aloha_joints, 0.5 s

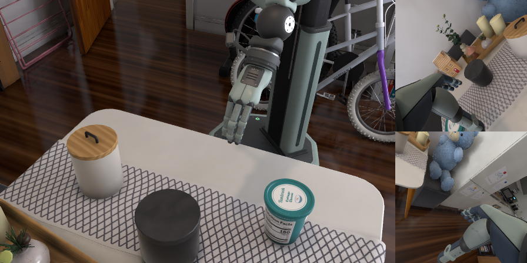R joints 136 20 68 110 69 -2 -1, 497 -69 268, 0 0 -100, 100 0 0, 81, tips 13 -10 103, 18 89 104, 3 90 105, -11 90 102. L joints 122 11 -75 89 -51 7 27, 468 602 211, 10 2 -99, -74 -67 -9, 81, tips 12 10 103, 18 -86 105, 3 -90 105, -11 -91 102. Torso joints 662. Camera 755 1129 683, -28 -72 -64, -93 36 0
[2.131, 0.190, -1.316, 1.555, -0.895, 0.119, 0.474, 1.00, 0.012, 0.010, 0.103, 0.018, -0.086, 0.105, 0.003, -0.090, 0.105, -0.011, -0.091, 0.102, 2.373, 0.348, 1.182, 1.920, 1.208, -0.026, -0.023, 1.00, 0.013, -0.010, 0.103, 0.018, 0.089, 0.104, 0.003, 0.090, 0.105, -0.011, 0.090, 0.102, 0.662]

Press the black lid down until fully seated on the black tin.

[2.139, 0.188, -1.322, 1.562, -0.902, 0.111, 0.467, 1.00, 0.012, 0.010, 0.103, 0.018, -0.089, 0.104, 0.003, -0.090, 0.105, -0.011, -0.091, 0.102, 2.373, 0.349, 1.182, 1.921, 1.207, -0.025, -0.023, 1.00, 0.013, -0.010, 0.103, 0.018, 0.089, 0.104, 0.003, 0.090, 0.105, -0.011, 0.090, 0.102, 0.662]
